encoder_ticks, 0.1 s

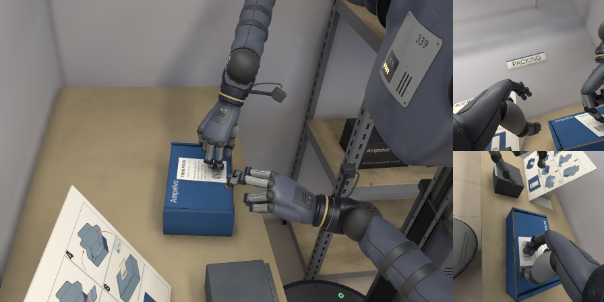R joints 80 56 -119 123 46 -36 30, 381 -160 93, -8 -11 -99, 56 82 -14, 30, tips 15 24 124, 24 68 126, 7 69 125, -10 40 67, -21 39 60. L joints -11 33 -62 123 86 54 -66, 357 33 174, 79 -37 -49, -57 -12 -81, 60, tips 15 -9 125, 24 -84 126, 6 -84 126, -10 -40 66, -22 -39 60. Torso joints 792. Base. Camera 458 593 723, -9 -78 -63, -100 5 8
2959,2691,692,3452,2577,1635,2390,30,15,24,124,24,68,126,7,69,125,-10,40,67,-21,39,60,1919,2422,1346,3442,3030,2658,1301,60,15,-9,125,24,-84,126,6,-84,126,-10,-40,66,-22,-39,60,792,0,0,2048

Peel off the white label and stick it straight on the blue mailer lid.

3012,2700,681,3479,2624,1617,2375,47,15,12,124,24,82,125,7,82,125,-10,40,67,-20,39,59,1919,2423,1347,3443,3031,2658,1300,60,15,-9,125,24,-84,126,6,-84,126,-10,-40,66,-21,-40,59,792,0,0,2048
